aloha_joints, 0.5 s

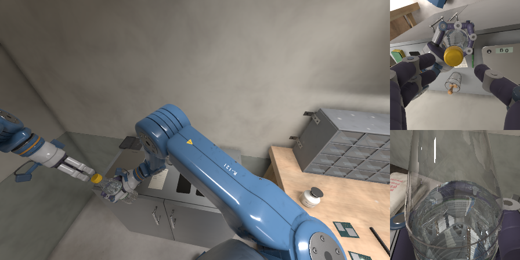R joints 114 -16 91 -73 65 118, 581 79 153, 18 90 -39, 98 -22 -5, 0, tips 0 -4 139, 12 4 142, -12 5 142. L joints 139 -6 76 29 -71 -160, 595 91 311, -13 -37 -92, 87 41 -29, 47, tips 0 33 145, 12 -32 147, -12 -32 147. Torso joints 772. Camera 150 -49 743, 62 -45 -65, -58 -82 1
[2.426, -0.112, 1.325, 0.499, -1.234, -2.793, 0.38, 0.000, 0.033, 0.145, 0.012, -0.032, 0.147, -0.012, -0.032, 0.147, 1.995, -0.271, 1.585, -1.280, 1.131, 2.051, 0.00, 0.000, -0.004, 0.139, 0.012, 0.004, 0.142, -0.012, 0.005, 0.142, 0.772]

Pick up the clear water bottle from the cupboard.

[2.389, -0.141, 1.357, 0.536, -1.178, -2.790, 0.28, 0.000, 0.022, 0.144, 0.012, -0.023, 0.146, -0.012, -0.023, 0.146, 2.000, -0.272, 1.590, -1.281, 1.127, 2.053, 0.00, 0.000, 0.015, 0.128, 0.012, -0.006, 0.138, -0.012, -0.005, 0.138, 0.772]
